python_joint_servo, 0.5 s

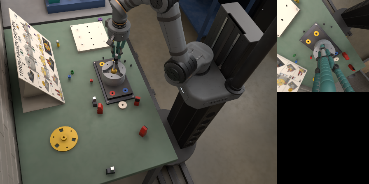R joints -30 89 24 113 -13 50 17, 364 -208 147, 0 1 -100, -100 0 0, 17. Torso joints 804. Base. Camera 679 626 1138, -28 -49 -82, -93 33 12
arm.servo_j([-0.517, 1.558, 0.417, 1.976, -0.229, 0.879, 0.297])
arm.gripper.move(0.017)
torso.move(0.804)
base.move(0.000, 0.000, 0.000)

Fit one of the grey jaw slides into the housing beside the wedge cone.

arm.servo_j([-0.534, 1.573, 0.444, 1.998, -0.207, 0.811, 0.317])
arm.gripper.move(0.010)
